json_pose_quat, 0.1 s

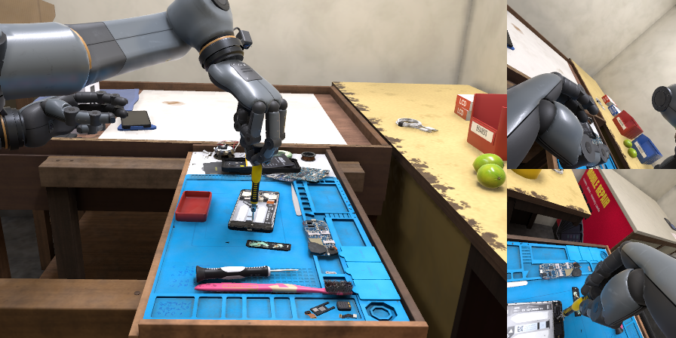R 729 -149 126, -1 -2 -100, 40 -91 1, 4, tips 17 35 123, 24 57 125, 6 54 124, -14 43 56. L 549 23 160, 89 -45 -2, -45 -89 -5, 43, tips 17 -17 124, 26 -76 125, 6 -76 125, -13 -40 67. Camera 451 -746 353, 39 85 -36, 91 -40 3
{"right": {"position": [0.729, -0.149, 0.126], "rotation": [0.009, 0.978, 0.207, -0.009], "gripper": 0.004, "thumb": [0.017, 0.035, 0.123], "index": [0.024, 0.057, 0.125], "middle": [0.006, 0.054, 0.124], "ring": [-0.014, 0.043, 0.056]}, "left": {"position": [0.549, 0.023, 0.160], "rotation": [0.147, 0.692, -0.182, 0.683], "gripper": 0.043, "thumb": [0.017, -0.017, 0.124], "index": [0.026, -0.076, 0.125], "middle": [0.006, -0.076, 0.125], "ring": [-0.013, -0.040, 0.067]}}

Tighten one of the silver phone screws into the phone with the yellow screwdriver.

{"right": {"position": [0.729, -0.150, 0.123], "rotation": [0.008, 0.996, 0.093, -0.012], "gripper": 0.000, "thumb": [0.018, 0.046, 0.119], "index": [0.024, 0.050, 0.122], "middle": [0.006, 0.049, 0.122]}, "left": {"position": [0.549, 0.022, 0.160], "rotation": [0.147, 0.692, -0.183, 0.683], "ring": [-0.013, -0.040, 0.066]}}
